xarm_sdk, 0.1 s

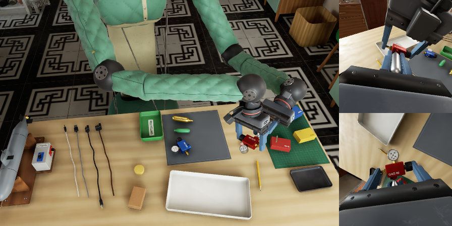R 901 273 129, 29 7 -96, -85 -44 -29, 82. L 887 313 142, 52 -80 -31, -85 -50 -14, 21. Camera 1373 -118 920, -64 15 -76, 24 97 -2
right.set_servo_cartesian([901.0, 272.6, 129.5, -163.2, -3.6, -63.8])
right.set_gripper_position(636)
left.set_servo_cartesian([886.8, 313.1, 142.2, -155.1, -70.3, -83.2])
left.set_gripper_position(163)

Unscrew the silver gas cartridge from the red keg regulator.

right.set_servo_cartesian([901.3, 272.0, 130.1, -163.3, -3.8, -64.2])
right.set_gripper_position(560)
left.set_servo_cartesian([886.1, 315.5, 143.0, -226.1, -64.5, -7.4])
left.set_gripper_position(0)
